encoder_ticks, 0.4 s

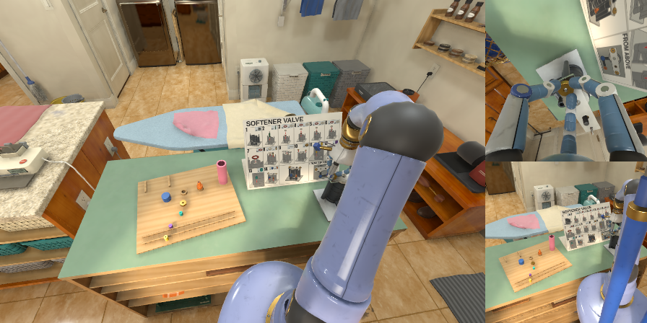R joints 35 30 4 93 -2 57 24, 472 -260 161, -1 0 -100, 58 -81 -1, 18, tips 0 -18 144, 17 4 145, -7 14 142. Torso joints 575. Base. Camera 20 140 750, 69 -9 -72, -13 -99 0
2444,2387,2090,3112,2021,2700,2324,18,0,-18,144,17,4,145,-7,14,142,575,0,0,2048

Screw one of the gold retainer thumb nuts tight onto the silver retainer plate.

2446,2386,2090,3112,2022,2700,2321,4,0,-10,141,2,2,139,-11,-3,140,575,0,0,2048
